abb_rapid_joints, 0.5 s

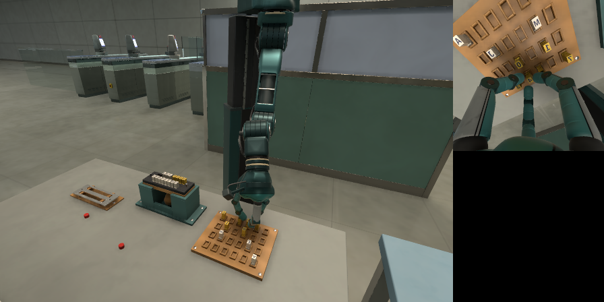R joints 33 26 85 9 -74 161, 505 -263 45, -5 -5 -100, -97 24 4, 18, tips 0 -17 152, 16 9 152, -15 9 152. Torso joints 723. Base. Camera 938 -493 486, -85 30 -43, 33 94 2
MoveAbsJ [32.5,25.8,85.4,9.0,-74.3,160.8], vmax, fine, tool0;
g_MoveTo 18.4;
Set_thumb [0.0,-17.4,152.0];
Set_index [15.5,9.0,152.3];
Set_middle [-14.8,8.6,152.2];
Set_torso [722.9];
Set_base [0.0,0.0,0.0];

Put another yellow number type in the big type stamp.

MoveAbsJ [32.5,25.6,85.1,9.0,-73.6,160.6], vmax, fine, tool0;
g_MoveTo 13.7;
Set_thumb [0.0,-14.4,152.0];
Set_index [12.5,7.5,152.3];
Set_middle [-11.9,7.1,152.2];
Set_base [0.2,0.0,0.0];
